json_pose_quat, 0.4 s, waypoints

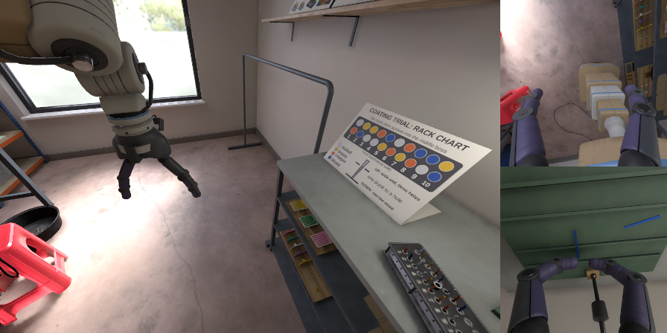R 102 -749 880, 7 -14 -99, 99 15 5, 13, tips 0 -15 130, 0 14 131. L 400 177 1058, 0 0 -100, 0 -100 0, 126, tips 0 75 146, 0 -74 147. Base. Head -2 36. Camera 112 -6 1335, 81 -2 -59, -3 -100 0
{"right": {"position": [0.102, -0.749, 0.880], "rotation": [0.074, 0.652, 0.754, -0.031], "gripper": 0.013, "thumb": [0.000, -0.015, 0.130], "index": [0.000, 0.014, 0.131]}, "left": {"position": [0.400, 0.177, 1.058], "rotation": [0.001, -1.000, 0.000, 0.001], "gripper": 0.126, "thumb": [0.000, 0.075, 0.146], "index": [0.000, -0.074, 0.147]}, "base": [0.000, 0.000, 0.000], "head": [-0.032, 0.631]}

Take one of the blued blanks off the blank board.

{"right": {"position": [0.095, -0.768, 0.865], "rotation": [0.076, 0.629, 0.771, -0.064], "index": [0.000, 0.015, 0.131]}, "left": {"rotation": [0.001, -1.000, 0.000, 0.000]}}
